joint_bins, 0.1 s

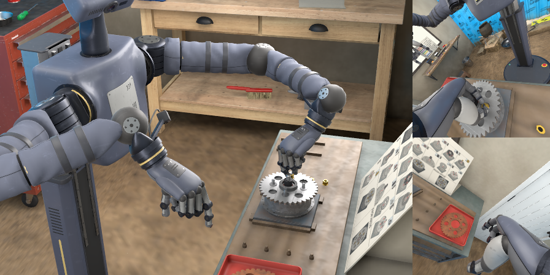R joints 115 81 -97 127 77 -77 48, 460 -323 1102, 0 0 -100, 100 0 0, 56, tips 15 -1 125, 15 95 126, 6 44 74, -10 40 65, -22 39 59. L joints 85 30 -87 69 123 -89 -91, 543 119 970, 0 -1 -100, 63 78 -1, 1, tips 16 -36 124, 16 -58 125, 7 -45 63, -11 -43 56, -22 -42 50. Torso joints 698. Base. Camera 938 -1208 1826, -38 79 -48, 91 42 -4

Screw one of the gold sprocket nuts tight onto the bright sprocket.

128 128 128 128 128 128 128 149 128 128 128 128 128 128 128 128 128 128 128 128 128 128 128 128 127 128 127 128 127 127 0 128 128 128 128 128 128 128 128 128 128 128 128 128 128 128 128 128 128 128
